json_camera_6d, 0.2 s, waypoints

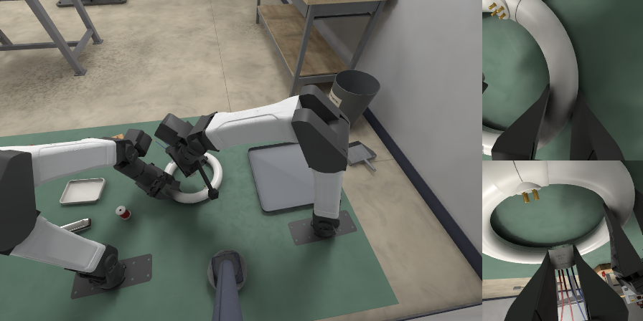R -162 37 677, -42 20 88, -69 55 -46, 24. L -210 110 677, 33 50 80, -51 81 -30, 30. Camera 635, 0 -58 -81
{"right": {"position": [-0.162, 0.037, 0.677], "rotation": [0.582, 0.808, 0.094, -0.694, 0.554, -0.460], "gripper": 0.024}, "left": {"position": [-0.210, 0.110, 0.677], "rotation": [0.795, 0.310, -0.522, -0.511, 0.806, -0.299], "gripper": 0.030}}

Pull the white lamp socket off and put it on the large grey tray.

{"right": {"position": [-0.161, 0.037, 0.677], "rotation": [0.583, 0.807, 0.094, -0.694, 0.554, -0.460], "gripper": 0.014}, "left": {"position": [-0.210, 0.110, 0.677], "rotation": [0.795, 0.310, -0.521, -0.510, 0.806, -0.299], "gripper": 0.020}}
